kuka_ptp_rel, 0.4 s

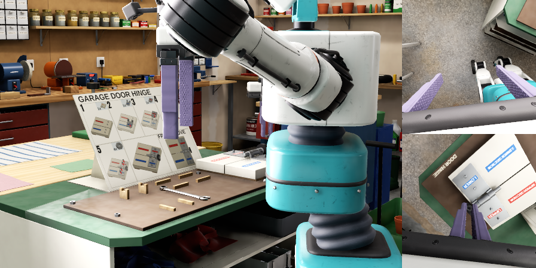R joints 97 117 -89 86 86 -96 -133, 171 -701 120, 0 -2 -100, 98 20 0, 12. L joints 126 59 -87 130 127 -103 76, 280 220 283, 0 0 -100, 0 -100 0, 128. Torso joints 392. Base. Camera 85 1201 437, 16 -97 -17, -99 -16 0

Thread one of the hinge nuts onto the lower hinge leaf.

R: PTP_REL {A1 -0.38, A2 9.02, A3 -0.70, A4 14.68, A5 0.78, A6 0.40, A7 -21.32}
R: GRIP(0.3)
L: PTP_REL {A1 -0.02, A2 -0.06, A3 -0.02, A4 -0.01, A5 -0.03, A6 0.03, A7 0.03}
